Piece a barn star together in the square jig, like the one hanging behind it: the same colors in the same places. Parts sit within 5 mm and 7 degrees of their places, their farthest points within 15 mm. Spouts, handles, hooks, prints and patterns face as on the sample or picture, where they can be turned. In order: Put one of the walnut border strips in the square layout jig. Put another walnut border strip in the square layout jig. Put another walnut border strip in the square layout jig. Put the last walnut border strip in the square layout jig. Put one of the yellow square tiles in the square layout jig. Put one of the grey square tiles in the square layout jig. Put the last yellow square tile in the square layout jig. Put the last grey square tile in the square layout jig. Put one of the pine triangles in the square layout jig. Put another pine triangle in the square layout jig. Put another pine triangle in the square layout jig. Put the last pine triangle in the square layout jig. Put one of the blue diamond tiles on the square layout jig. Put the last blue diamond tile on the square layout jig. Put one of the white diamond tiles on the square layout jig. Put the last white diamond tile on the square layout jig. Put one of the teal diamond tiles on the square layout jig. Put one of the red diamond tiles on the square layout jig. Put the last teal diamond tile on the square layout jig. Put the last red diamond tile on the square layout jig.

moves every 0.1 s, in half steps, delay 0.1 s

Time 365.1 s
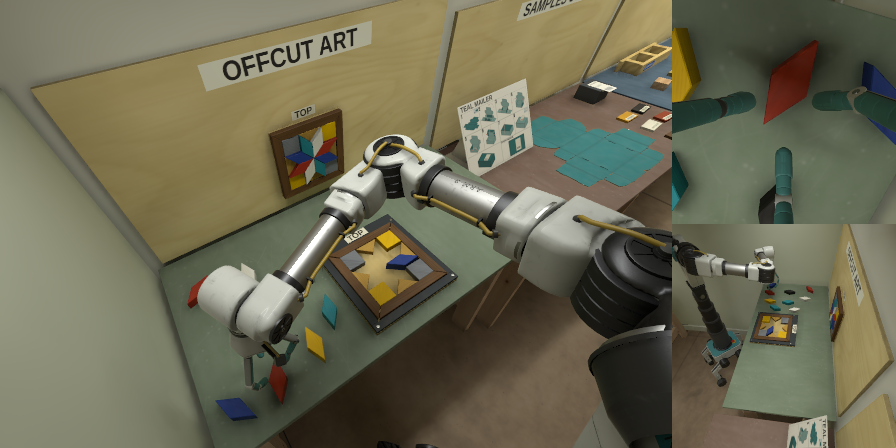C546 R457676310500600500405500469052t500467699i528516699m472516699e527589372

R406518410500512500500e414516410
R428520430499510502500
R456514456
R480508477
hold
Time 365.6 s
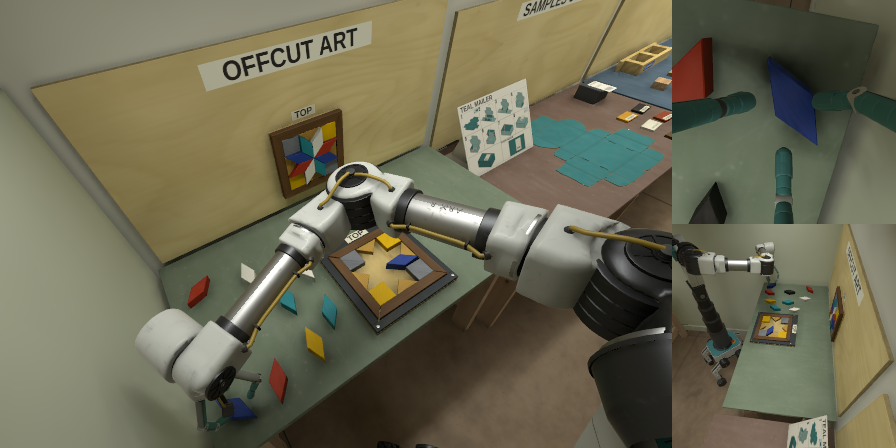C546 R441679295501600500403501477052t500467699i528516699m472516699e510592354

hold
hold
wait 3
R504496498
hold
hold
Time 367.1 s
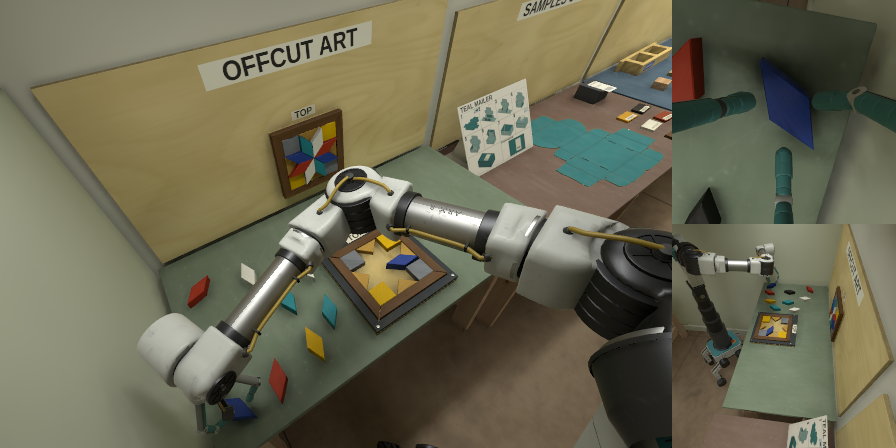C546 R440682295500600500403500476052t500467699i528516699m472516699e510594354

R503524497
R501514498t500504500i496498500m504498500
Rt500504500i496498500m504498500
Rt500501500i498499500m501500500
Rt500503499i493496498m505498499
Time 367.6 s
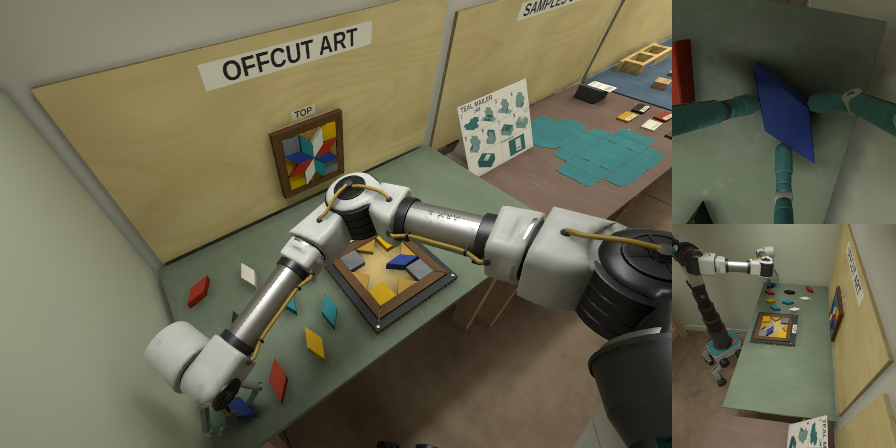C546 R440687295500600500403500477043t500472699i525515700m476513699e510596353

hold
Rt500504499i492495498m506497499
Ri493495499m506498499
R503494497
R503482497m505499499
R504466498
R509452508500498500500
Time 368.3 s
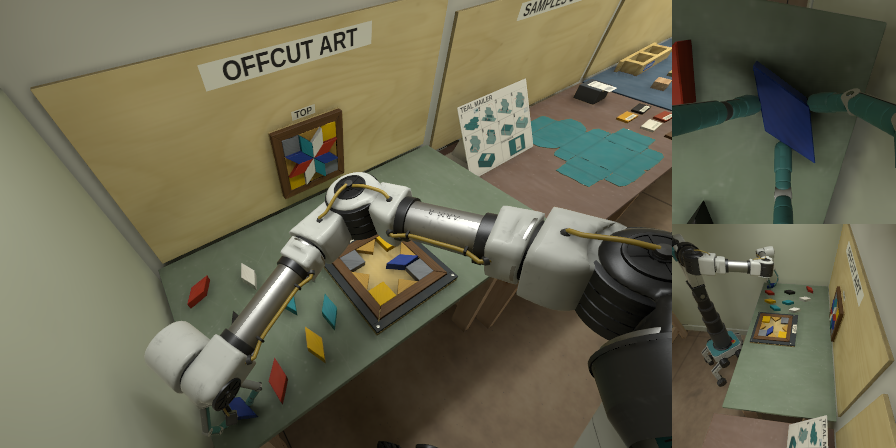C546 R440686295500600500403500477041t500473699i525514700m477512699e510596353

R518442519500496500500
R538432541500492500500i493495498m505500499e533460550
R557428560501490498500
R575440581501488498500
R588462594501486498500
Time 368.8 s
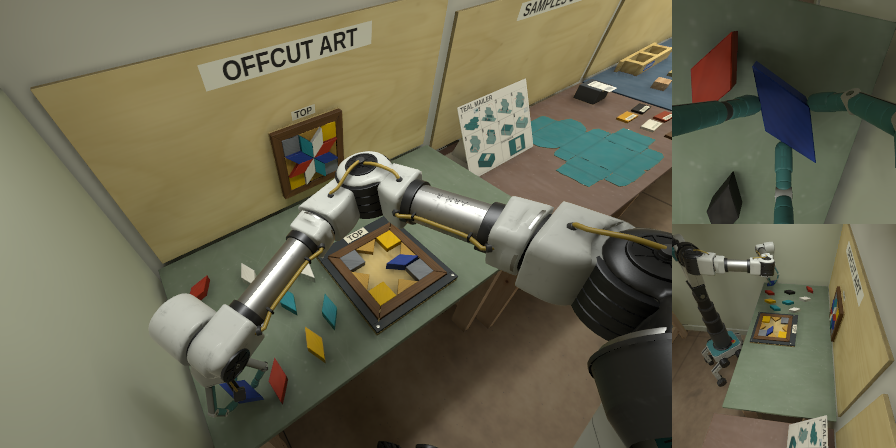C546 R446674302499600500404500473041t500473699i525514700m478513699e514590360

R592482601498484499500
R595494604498482499500
R595498604498482499500e616488577
R595498604501482498500e615484568
R595496604501484498500
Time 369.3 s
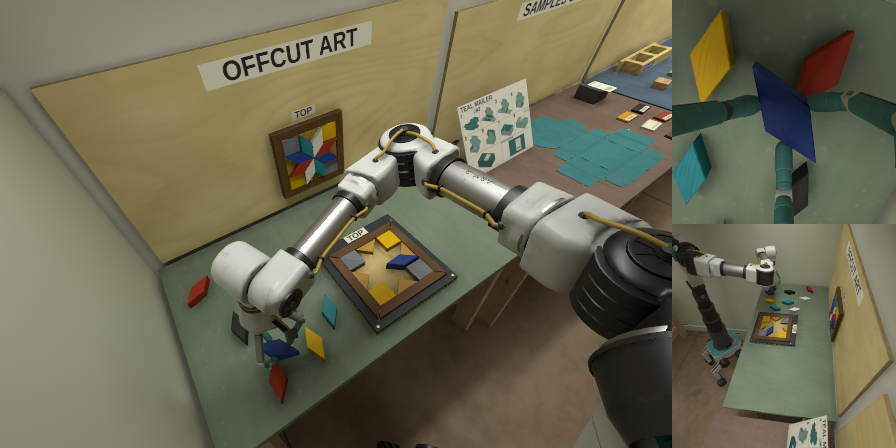C546 R464672323499600499407499462041t500473699i525514700m478513699e534587378

R595496604501484498500
R595496604501484498500
R595498604501484498500
R595498604501484498500
R593498604500482500500
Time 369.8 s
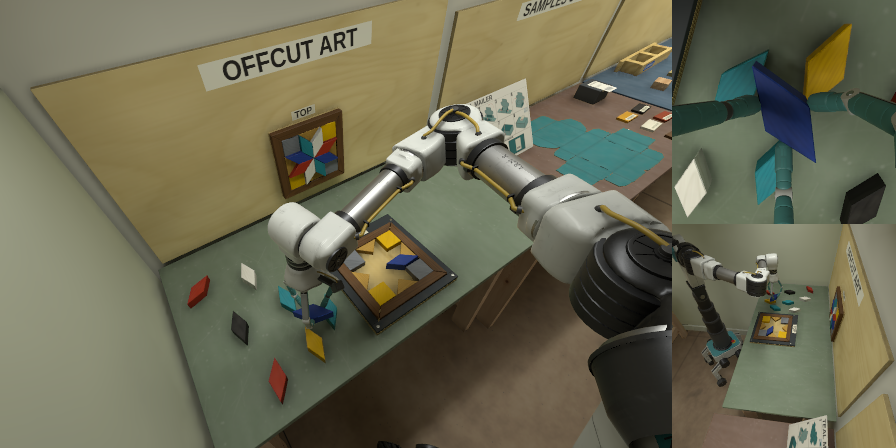C546 R483671345500600500412500452041t500473699i525514700m478513699e559584389

R593496604500482500500
R595496604501484498500
R595498604501484498500t500503500m505501499
R595500604501484498500
R594508602501484498500
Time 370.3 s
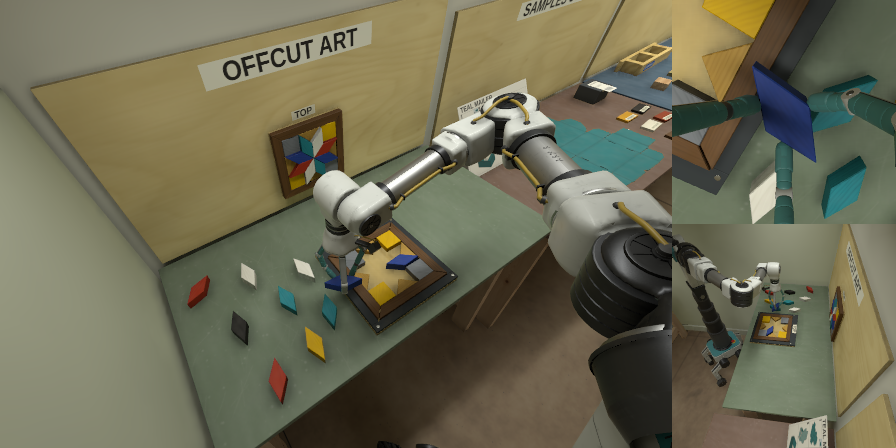C546 R502671366500600500419500442041t500473699i525514700m478513699e585581393

R591516600501484498500
R574518580501486498500
R554516557502490501500
R530508529
R515504513
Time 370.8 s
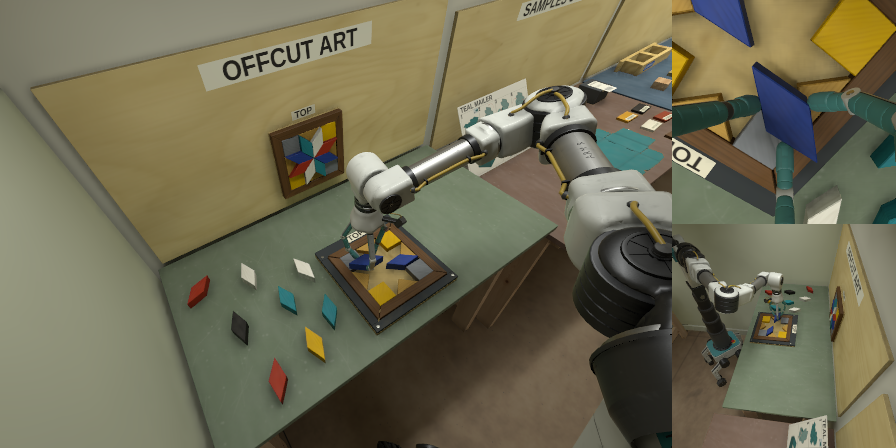C546 R517675384500600500425500434041t500473699i525514700m478514699e606577390

hold
R501498498
hold
Ri491496497m503499499
hold
hold
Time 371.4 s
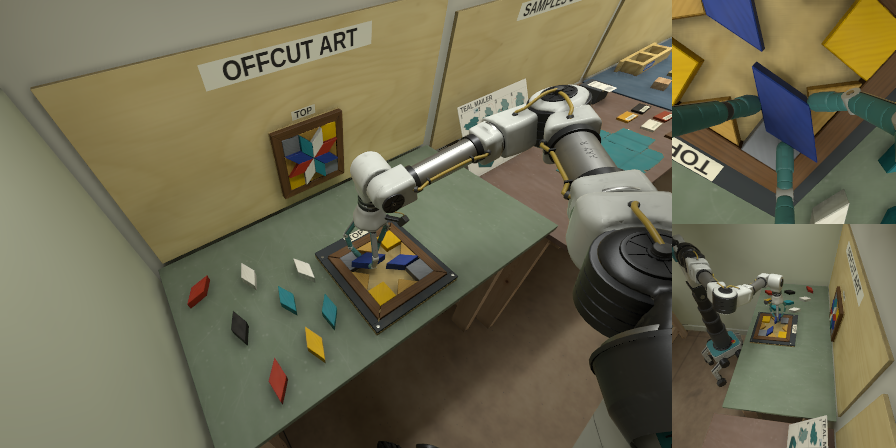C546 R518675385500600500425500434041t500473699i525514700m478513699e606577390

R501496496
hold
hold
R501502496
R500510494498500499500
R501514493
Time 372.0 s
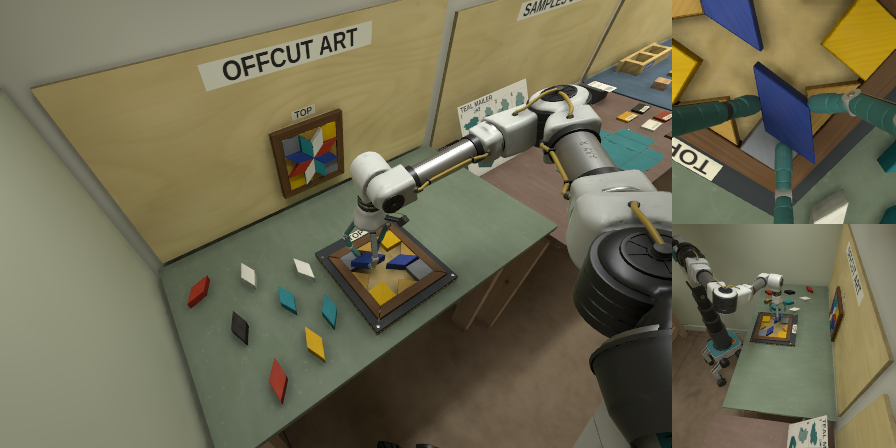C546 R517676385500600500425500434041t500473699i524514699m477513699e606577390

R501514496
R504512498i493494498m505501499
R507510498
R507512498
R504516498
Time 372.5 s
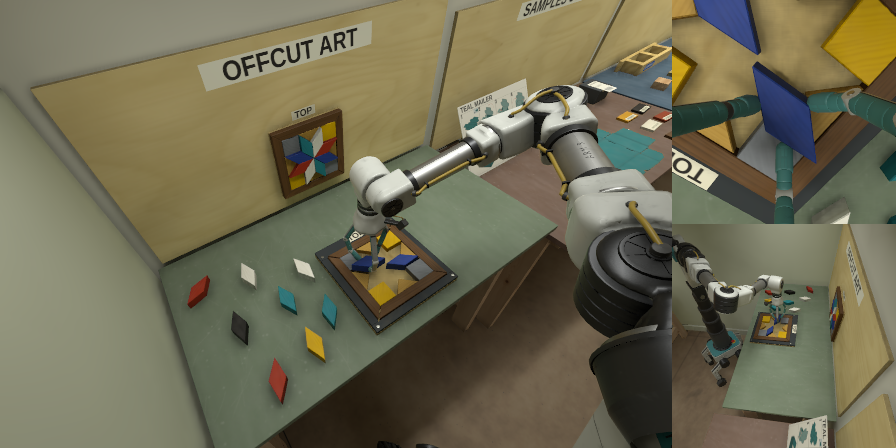C546 R518679384501600499425500434041t500473699i525514699m478513699e605577391

R500522497
R495526496i494497499m503500500
Rt500501500i498499500m501500500
Rt500499500i501500500m499500500
Rt500498500i501500500m499501500
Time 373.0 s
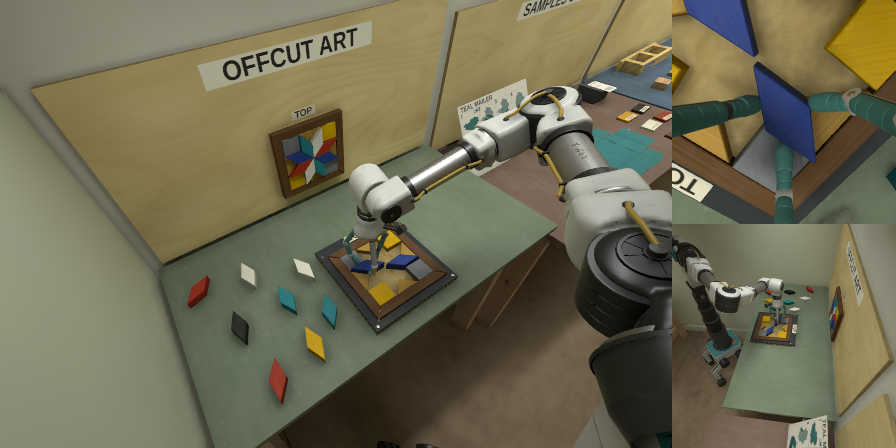C546 R517683384501600500425500434042t500473699i526515700m477514699e603578391

Rt500498500i502500500m498501500
Rt500497500i502501500m498502500
Rt500497500m497502500
hold
Ri500501500m498501500
R501488498
R501472498
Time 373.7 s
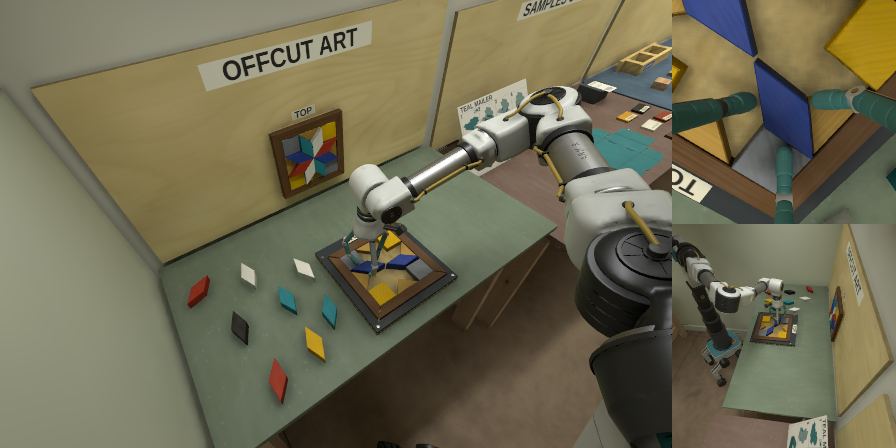C546 R517683384501600500425500434051t500468700i528516700m473516699e603578391

R491462498t500499500m499500500
R476462497
R447468497500498500500
R416474499
R393480498500496500500
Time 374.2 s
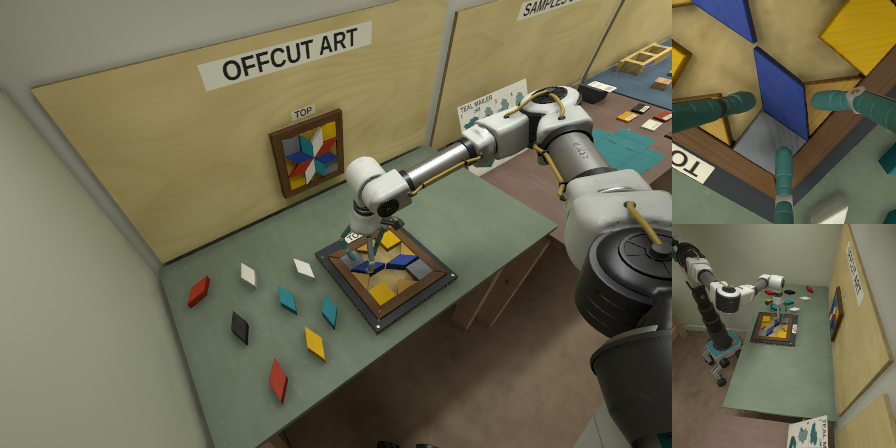C546 R512677384500600499425500434052t500467700i528516700m472516699e598579392

R381486500e389514509
R377492499502496501500
R377496499
R378502500502496501500
R379512499
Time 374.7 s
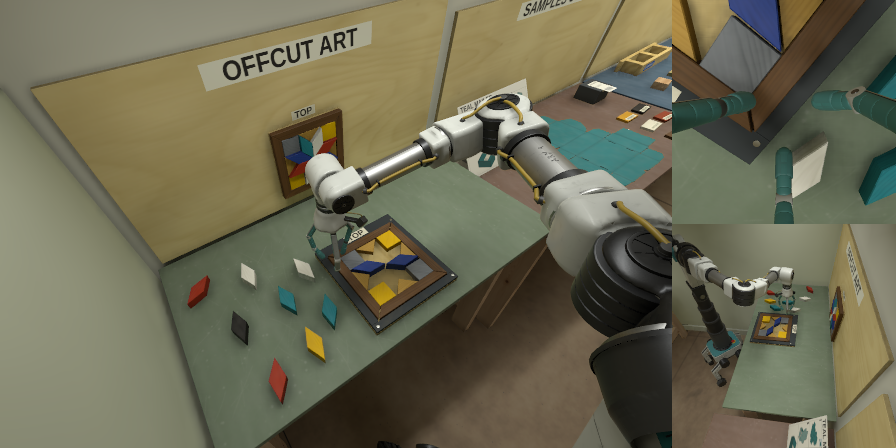C546 R491676385500600500426500432052t500467700i528516700m472516699e580581392

R393518498502496501500e397512482
R419518499
R449512498
hold
hold
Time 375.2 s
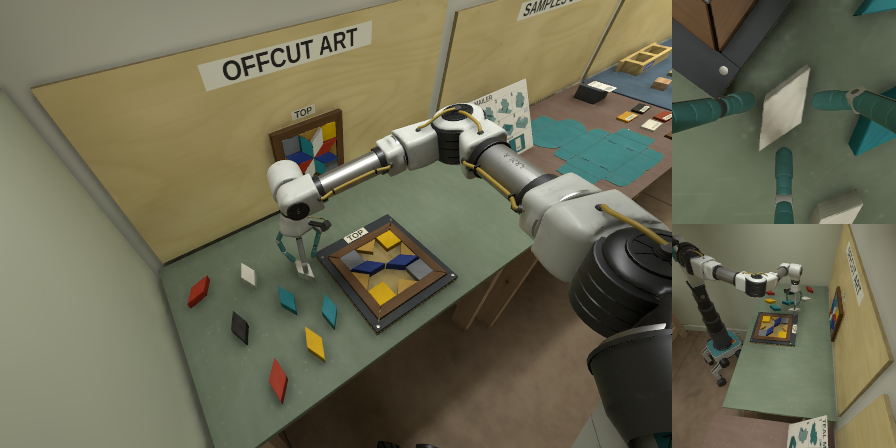C546 R471679385501600500428500431052t500467700i528516700m472516699e560584389

hold
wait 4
R504498498
hold
hold
hold
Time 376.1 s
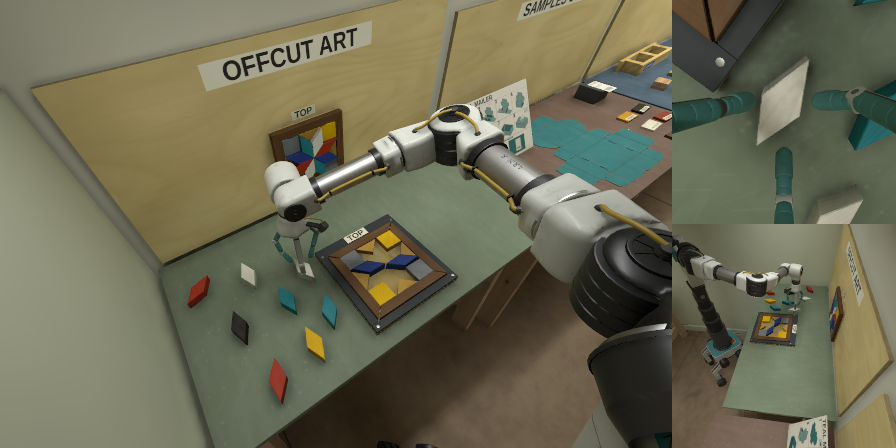C546 R470679385500600500428500431052t500467700i528516700m472516699e560584389

hold
R500508497
R500520497
R500532497
R500536497t500503500i497498500m502499500
R503532497t500505500i495497500m504498500
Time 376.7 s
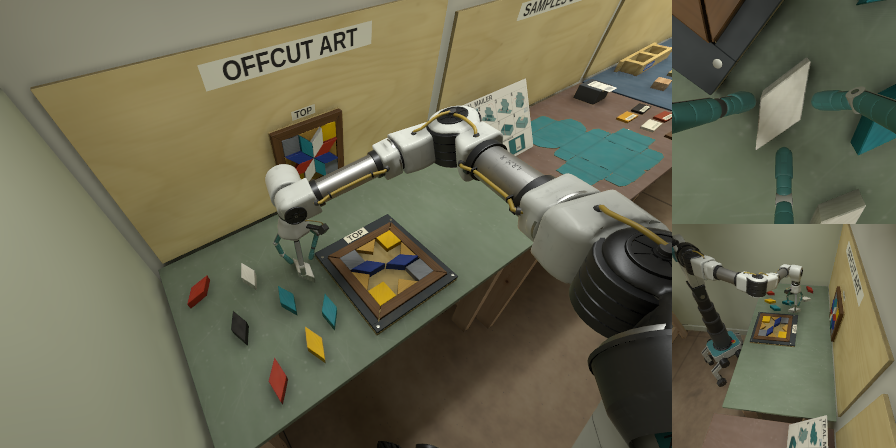C546 R470682385500600500428500431052t500467700i528516700m472516699e559585389

R503522497t500505500i495497500
R501512498t500505500i495498500m504498500
R503504497t500501500i499500500m504497500
Rt500504499i495496498m504497499
Rt500505499i494495498m505496499
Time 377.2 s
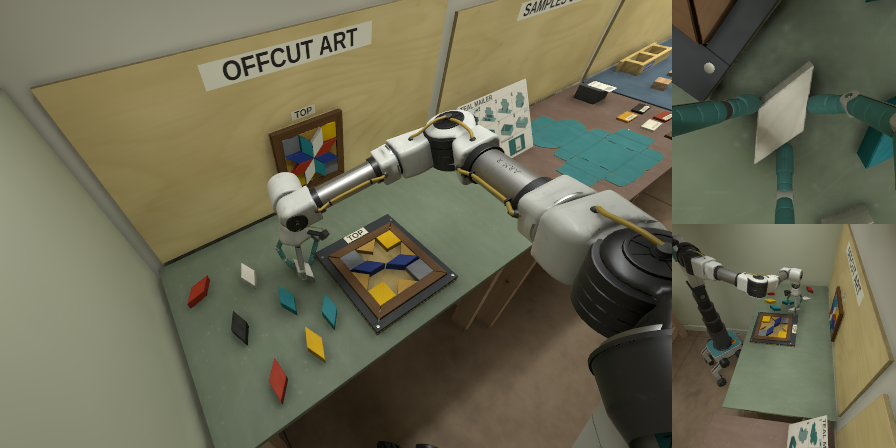C546 R470687385500600500428500431042t500472700i523514700m476515700e558587388

Rt500507498i494494498
Ri495495499
Rt500506499i496495499m504496499
R501494498
R501482498
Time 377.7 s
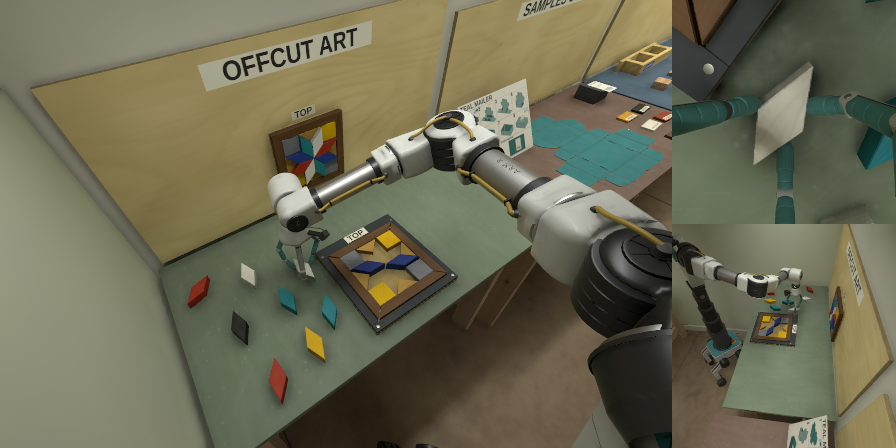C546 R470687385500600500428500431041t500472700i522514700m478514700e558587388

R503466497
R511450499500504500500m503495499
R527442502500508500500
R553432512500514500500
R581428517500522500500
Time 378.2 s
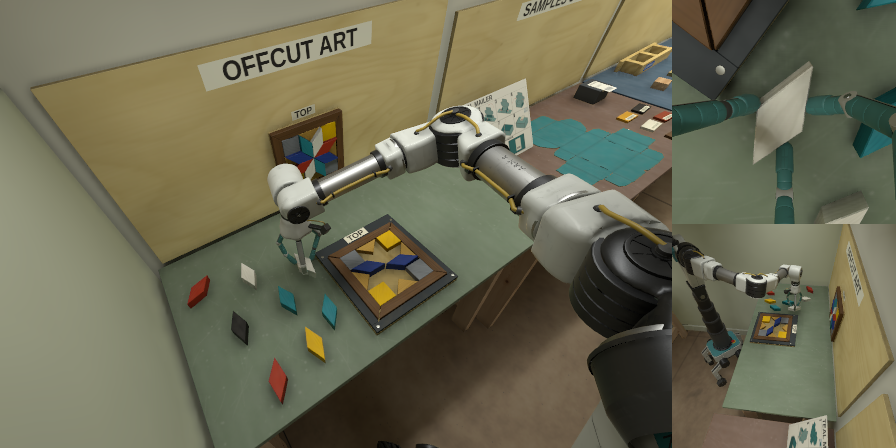C546 R473679385500600500426500433041t500471700i522513700m477514700e563584390

R607440524500528500500
R622460527500534500500i497494499
R631480529500536500500
R634492529498538499500
R634496529498538499500
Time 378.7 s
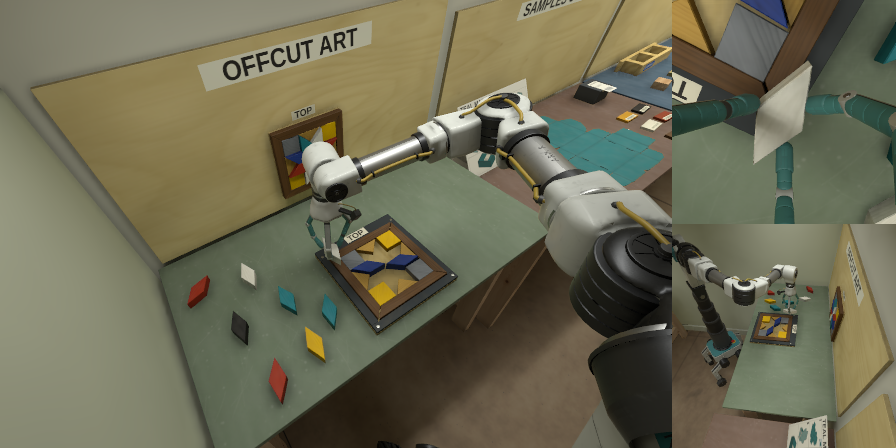C546 R494671391499600500414500449041t500471700i522513700m477514700e582581392

R634500529498538499500
R634508529500538500500
R627516528500536500500e612486478
R605518522501530498500e588490481
R575516515500522497500e558496484
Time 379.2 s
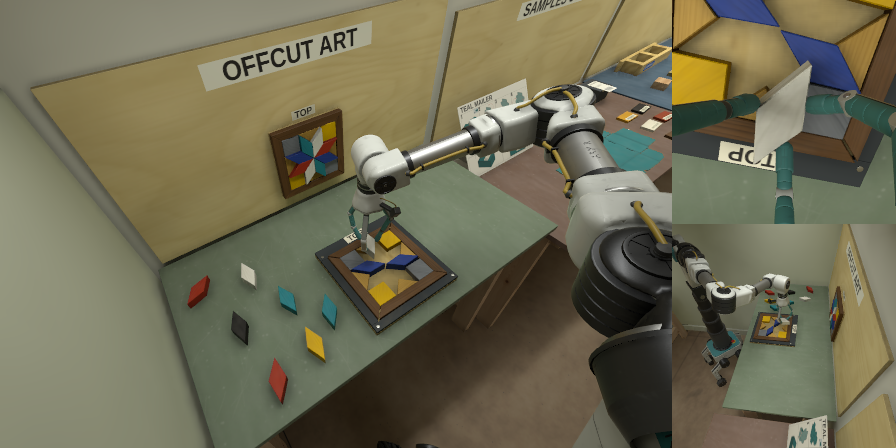C546 R520673397499600500404499473041t500471700i522513700m477514700e607577390

R542508507
R520504501
hold
hold
Ri497496499m502495499
hold
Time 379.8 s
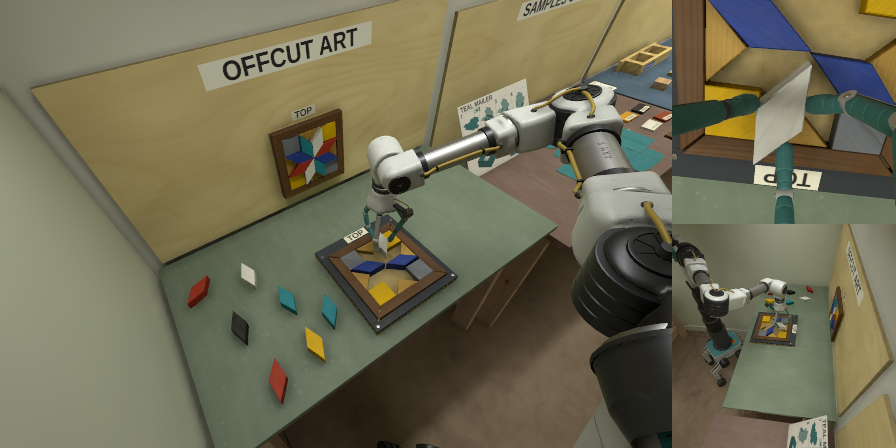C546 R527675399501600500402501480041t500471700i522513700m477514700e615576388

R501496498502500501500
R501498498
R500504497500502500500
R501510496500504500500
R500512497
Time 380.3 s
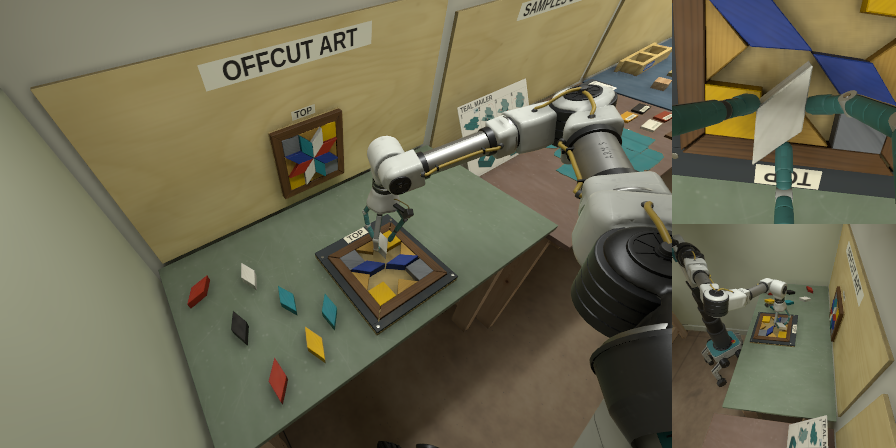C546 R527676399500600500402500481041t500471700i522513700m477513700e615576388

R501512496
R502512494
R502512491
R502514491
R501516496
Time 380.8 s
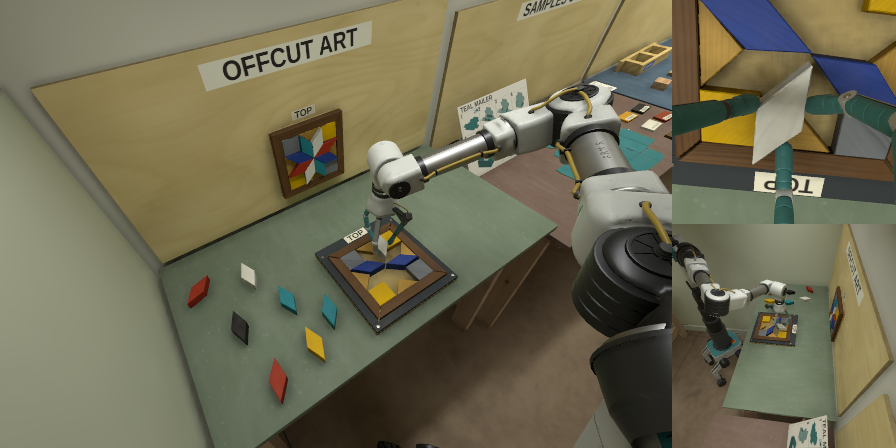C546 R527679399500600500402501482041t500471700i522513700m477513700e614576388

R501524498
R500528503t500505499i498496499m502497499
Rt500502500i499499500m501499500
R500508500t500499500i501500500m499500500
R501498498t500499500i501501500m499501500
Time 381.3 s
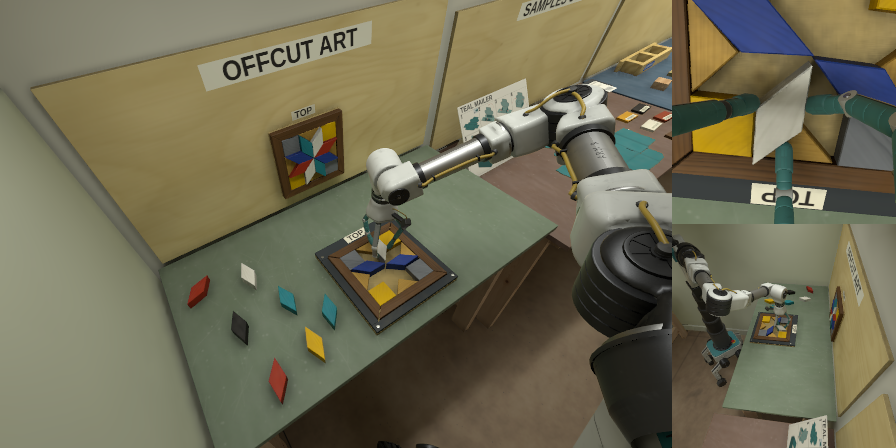C546 R527684399500600500402500482042t500470700i522513700m477514700e612577389

Rt500498500i502501500m498501500
Rt500498500i502501500m497501500
Rt500497500i503502500m497501500
Rt500499500i504502500m497501500
Rm498501500
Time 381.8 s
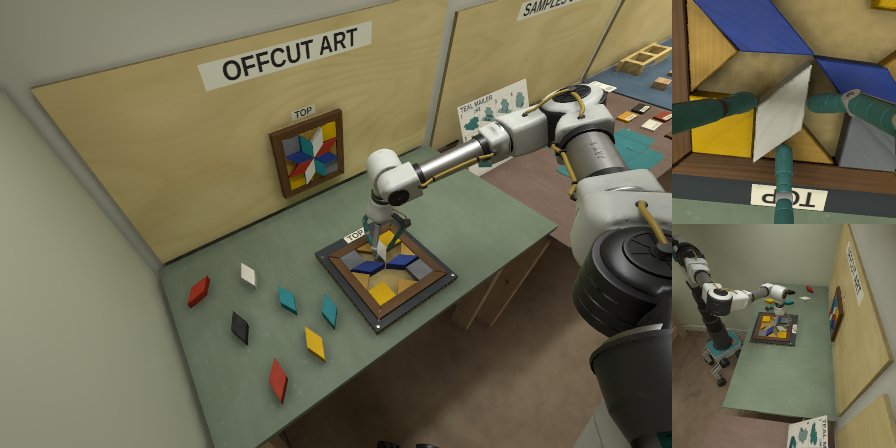C546 R527683399500600500402500482048t500467700i525515700m474515700e612577389

R503488497
R503474497
R491462495
R472460492500496500500
R440466487500492500500
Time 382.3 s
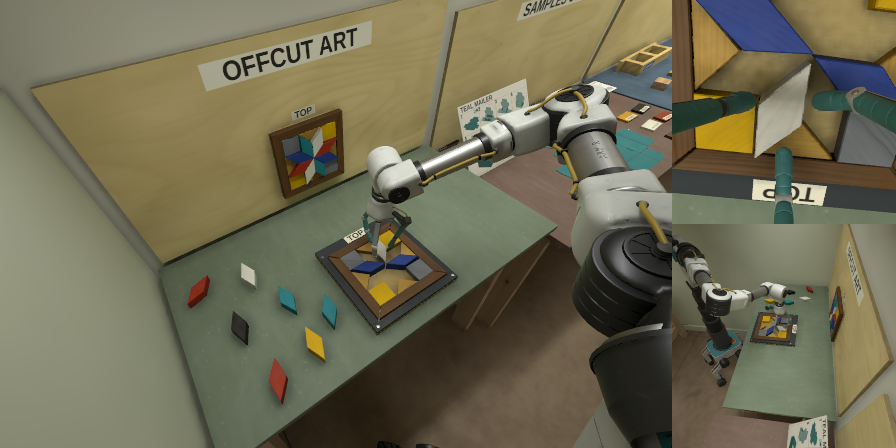C546 R526680399500600500402500482052t500467700i528516700m472516700e612576389

R406472480500488500500
R379480475500486500500
R366486471500484500500
R362492473500484500500
R362496470500482500500
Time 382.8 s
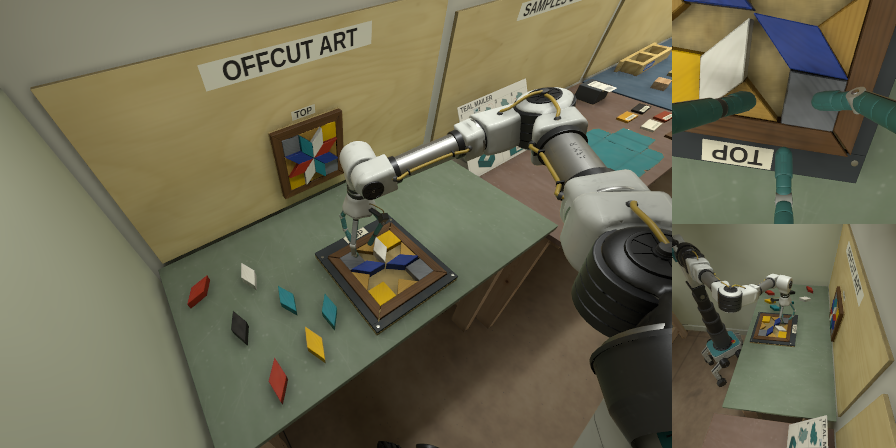C546 R506676395501600500404500473052t500467700i528516700m472516700e592580392

R362496470500482500500e361514499
R362496470502482501500e365508491
R362496473502484501500
R362496473502484501500
R362496473502484501500
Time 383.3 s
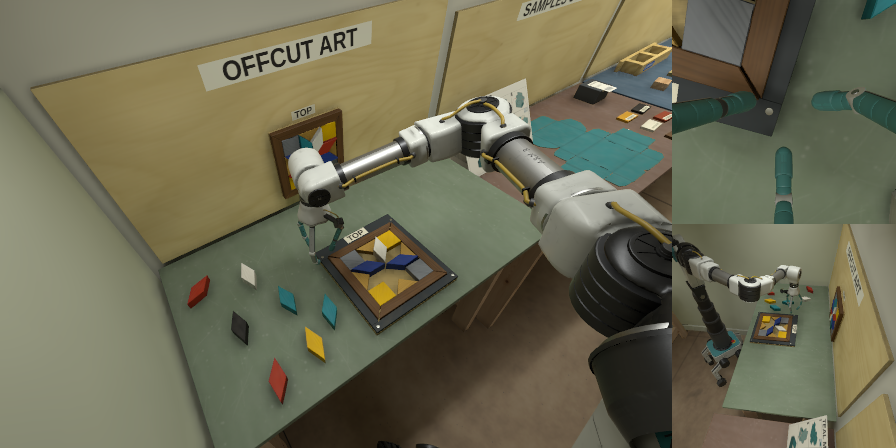C546 R481676390501600500407501463052t500467700i528516700m472516700e570582391

R362496470502482501500
R362496470500482503500
R363496471500482503500
R363502471500482503500e363514426
R365512473502484501500e359518409
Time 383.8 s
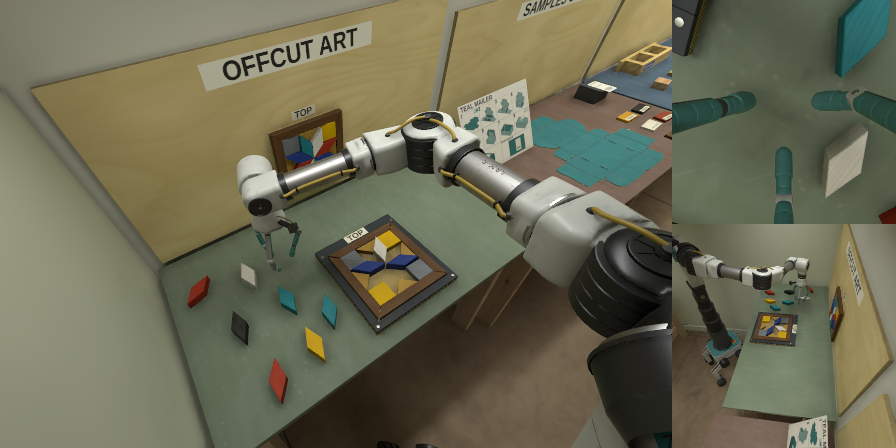C546 R450676385501600499413500451052t500467700i528516700m472516700e537585380

R380518473502486501500e373520406
R409518480502490501500
R445514487502492501500
R475506492
hold
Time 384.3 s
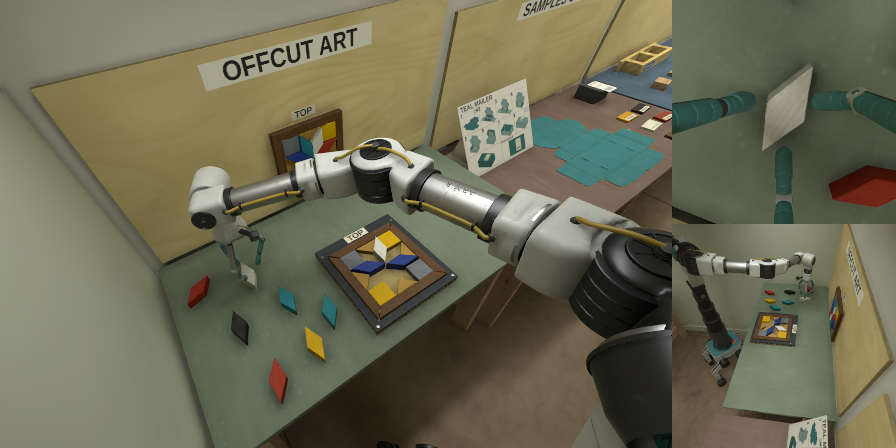C546 R429679380501600499417500444052t500467700i528516700m472516700e519588365

hold
hold
hold
R504508498
R504520498
R504532498
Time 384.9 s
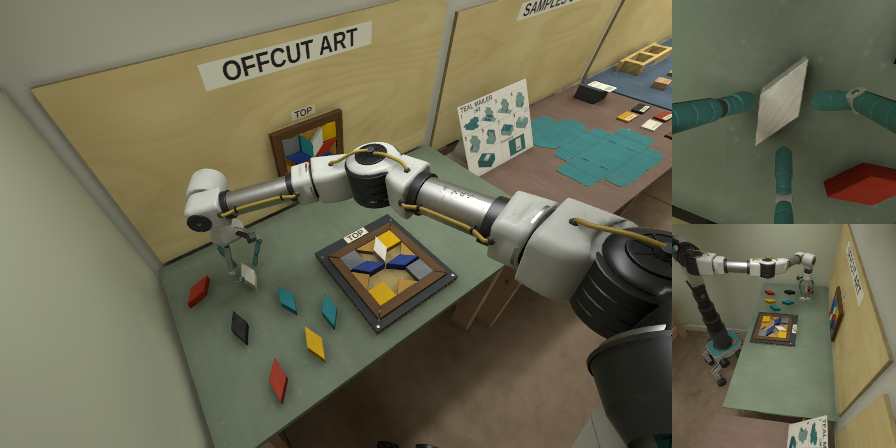C546 R429680380500600500418500443052t500467700i528516700m472516700e518588365

R503536497502500501500t500504500i497498500m503499500
R503530497t500506500i495497500m505497500
R503522497t500506500
R503510497t500505500i495497500m505497500
Rt500505498i495496498m504497498
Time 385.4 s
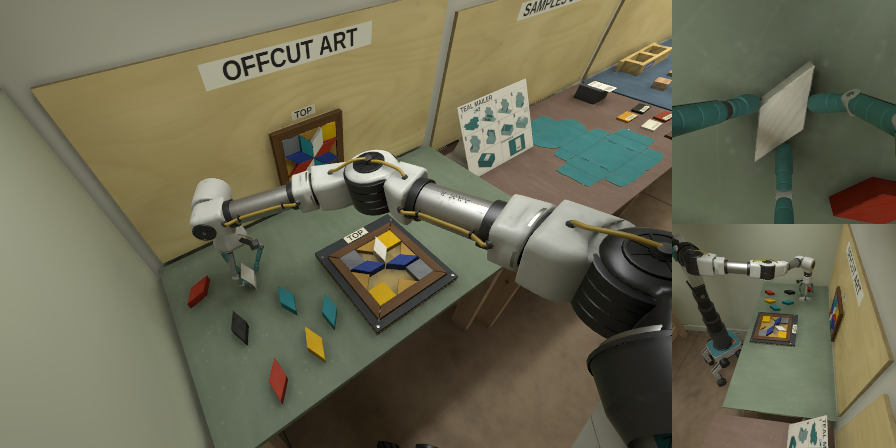C546 R429687381500600500418500443043t500472700i524515700m476514700e518592363

Rt500506498i494495498m505496498
Ri495495498
Ri496495499
Rm503496499
hold
R503494497
R503482497
R504466498
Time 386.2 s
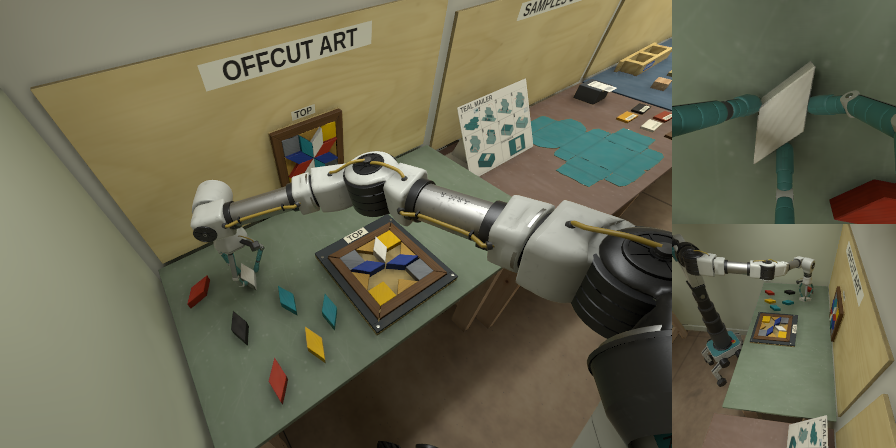C546 R429687380500600500418500443041t500472700i523514700m477514699e518592363

R515450497500502500500
R531440495500504500500
R558432494500508500500e565460559
R584428491500510500500e592456574
R610440489500512500500e611462580
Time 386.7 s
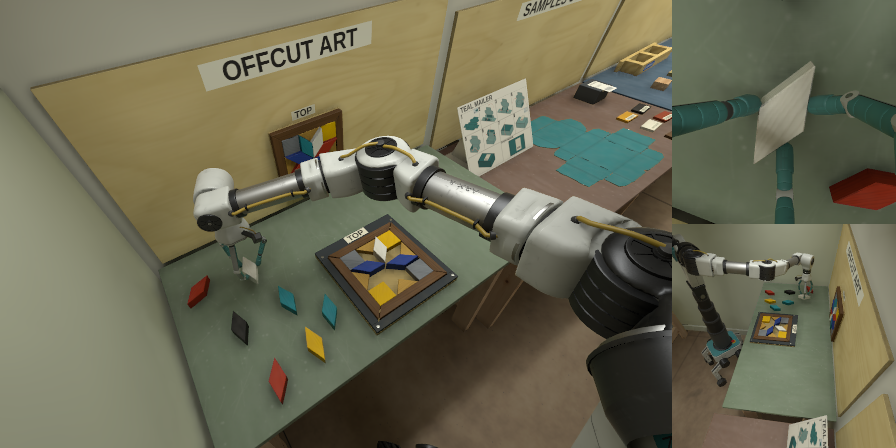C546 R435676380500600501416500446041t500472700i523514700m477514699e527586373

R628460487498514499500i497494498m502496499e620476575
R637482486498514499500e622486566
R639492486498514499500
R639496486498514499500
R639496486498516499500
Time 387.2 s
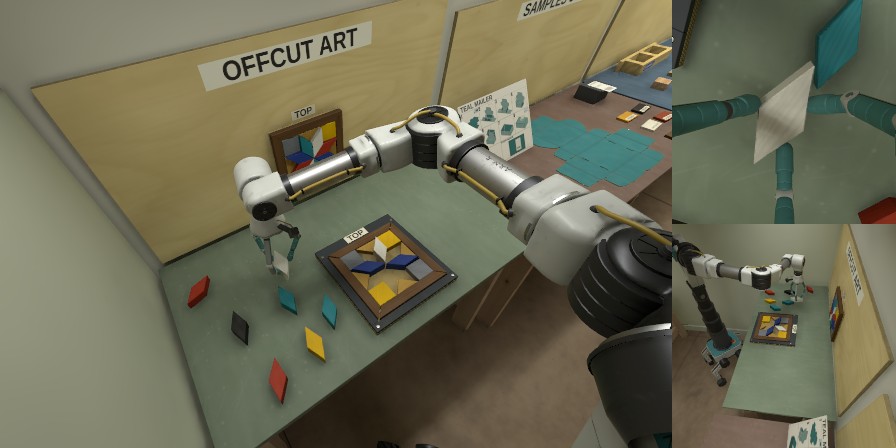C546 R459671379499600501411500453041t500472700i523514699m477514699e547582385

R638496484498516499500
R638496484498516499500
R639498486498516499500
R639498486498516499500
R639498486498516499500
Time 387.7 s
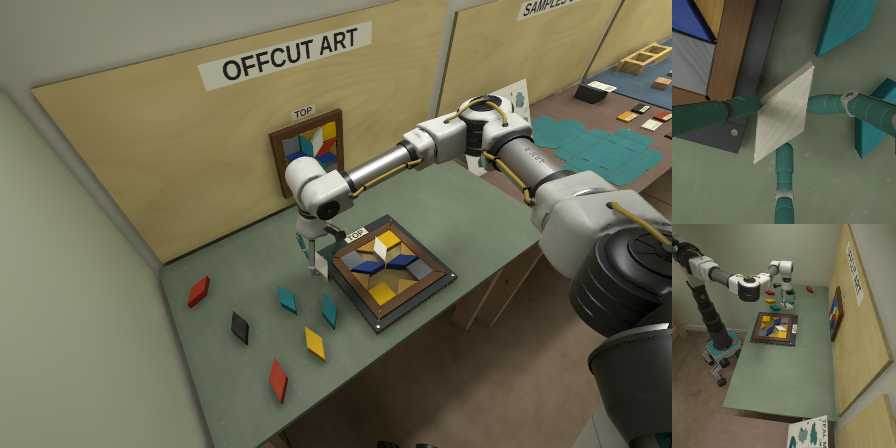C546 R487671377499600500407500464041t500472700i523514699m477514699e574581392

R639496486498514499500
R638496487500514500500
R639500486500514500500
R638508484500516500500e632484476
R632516485498514499500e624486470
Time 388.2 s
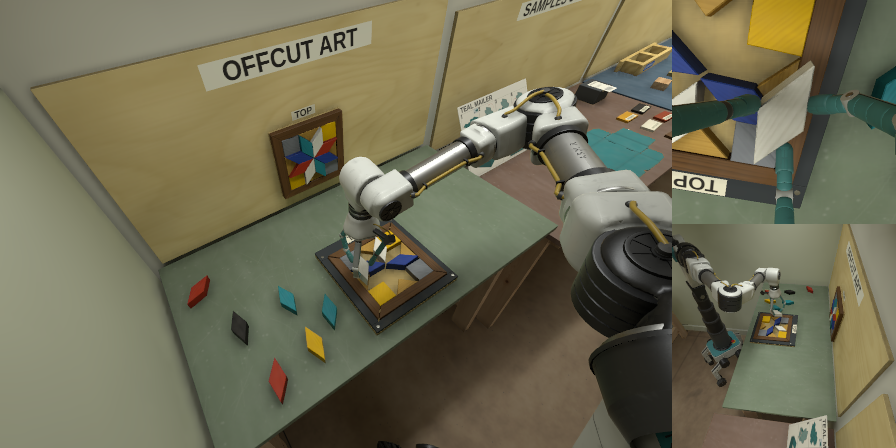C546 R514672375499600500404499473041t500472700i523514699m477514699e600578391

R605518488500512497500
R576516492498508499500
R542510494
Ri498495499m502495499
hold
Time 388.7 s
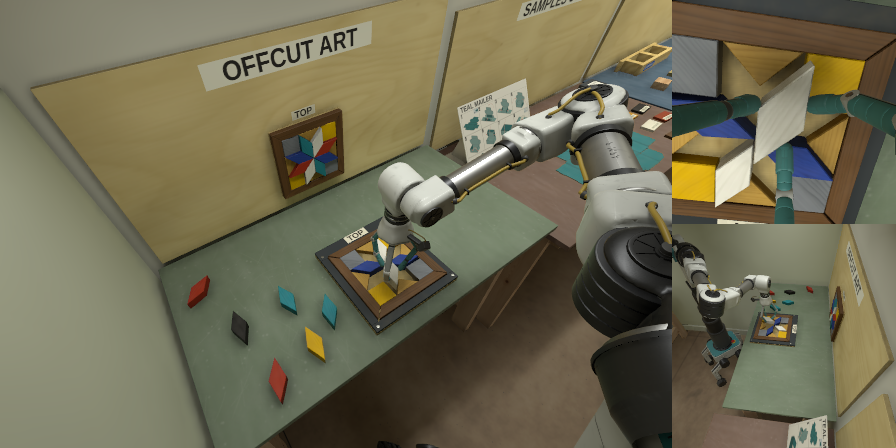C546 R532675373500600500402500480041t500472700i523514699m477514699e619576387

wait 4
R500498497
hold
hold
R500504494501500498500
R499510492
R499514492503500497500
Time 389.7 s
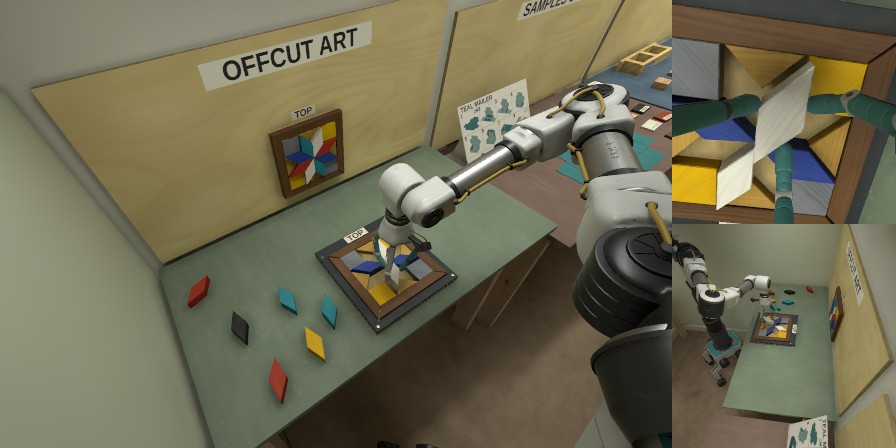C546 R532676373500600500402500480041t500472700i523514699m477513699e619576386

R500514494
R500512500501498498500
R500512506
R500514506
R502518504
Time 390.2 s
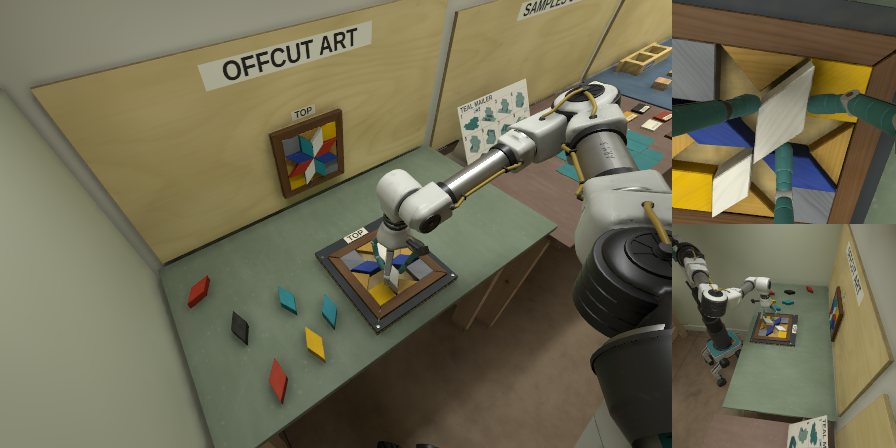C546 R532679373501600501402501479041t500472700i523514699m477513699e617576387

R501522498
R502524494t500505499i498497500m501497500
R501518493t500502500i499499500m500499500
R501508496500502500500t500499500i501500500m499500500
Rt500499500i501500500m499501500
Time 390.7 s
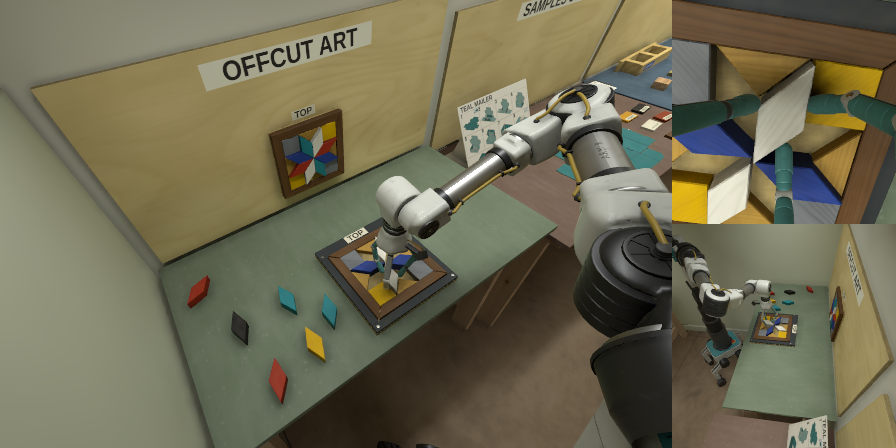C546 R532683373501600501402501479042t500471700i523514699m476514699e615576388

Rt500498500i502501500m498501500
Rt500498500i503501500m498501500
Rt500497500m498501500
Ri502501500m498501500
hold
R503488497
R503474497i501500500
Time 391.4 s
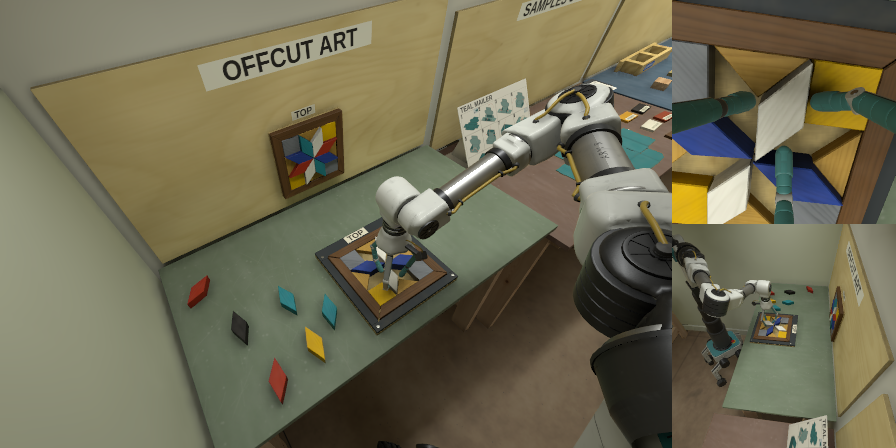C546 R532683373501600501402501480051t500467700i527516699m473516699e615576388

R494464492m499501500
R476462485500498500500
R451468474i501501500
R423474460500496500500
R403480450499494502500
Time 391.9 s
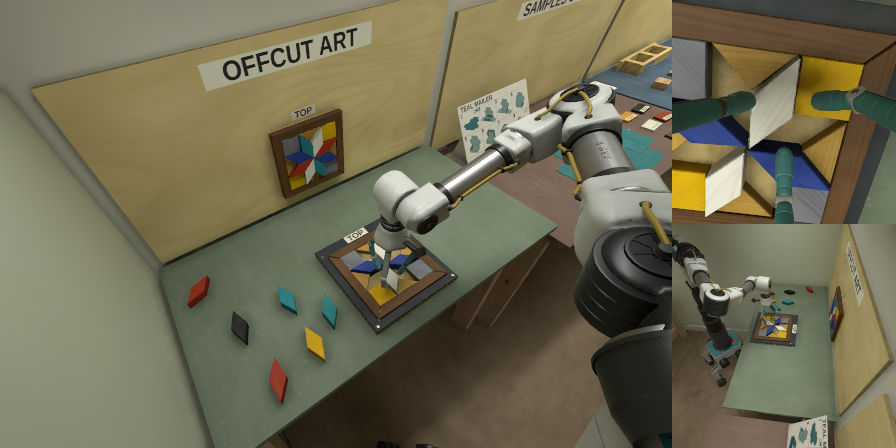C546 R528677371501600500402501479052t500467700i528516699m472516699e610577389

R392486444
R389492441500494503500
R388496440
R389504438502494501500
R391512440e372516498
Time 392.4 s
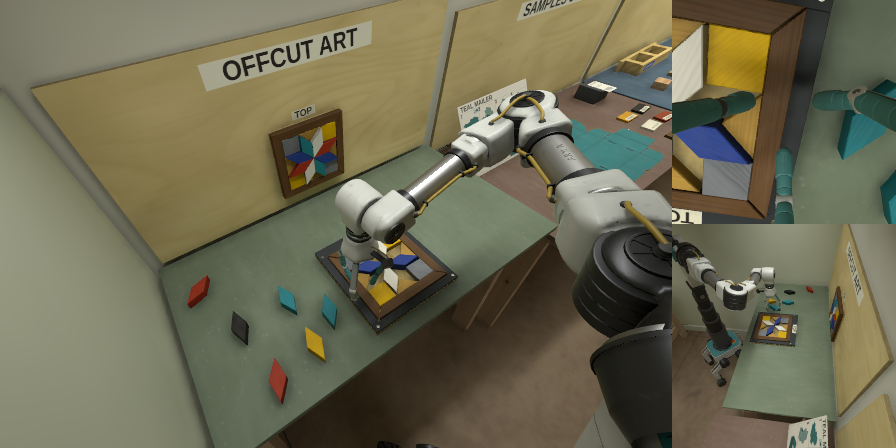C546 R506676360500600500403501476053t500467700i529517699m472517699e586581392

R405518447499496502500
R426518460499496502500
R456514475
R478506486
hold
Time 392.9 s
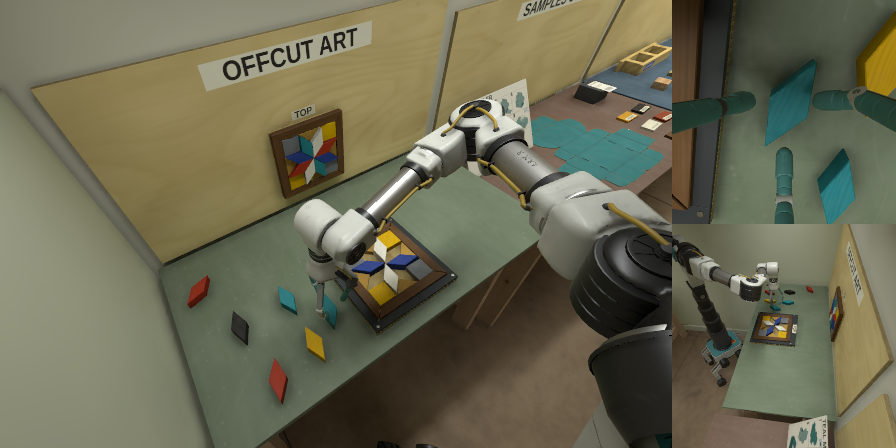C546 R490679352501600500404501473053t500467700i529517699m472517699e570583391

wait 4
R503498497
hold
R504498498
hold
hold
